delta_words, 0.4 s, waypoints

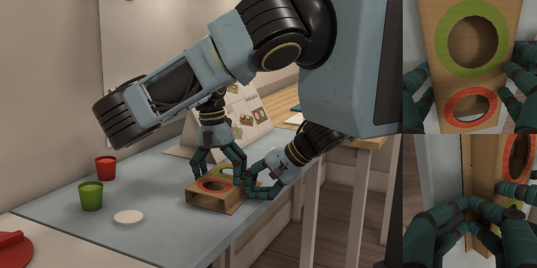R 122 431 978, -62 72 31, -64 -69 32, 0, tips 18 -8 131, 19 4 130, -19 4 130, -19 -8 131. L 49 407 993, 15 99 -7, 89 -17 -43, 81, tips 19 48 131, 19 -50 131, -19 -50 131, -19 46 131. Base. Camera 1307, 0 29 96, 100 0 0

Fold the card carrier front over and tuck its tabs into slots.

R left 2 down 3 away 2 tipaway 1 tipleft 1t500507499i500494497m500494498r500510497 L right 6 up 2 near 1 tipnear 1 cw 1 tipright 2 close 3t500514499i500517504m500525503r500517499 B500500500
